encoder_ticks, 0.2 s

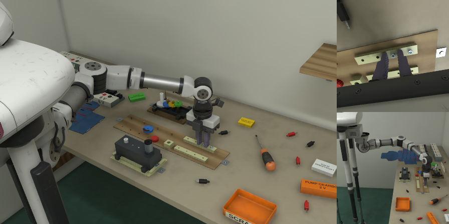R joints -21 92 102 85 87 78 124, 776 -202 28, -1 0 -100, -13 -99 0, 21. Torso joints 643. Camera -229 -677 892, 72 44 -55, 49 -87 -6
1809,3090,3214,3012,3033,2935,3462,21,643

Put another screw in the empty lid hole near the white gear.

1809,3090,3214,3012,3033,2935,3462,0,643
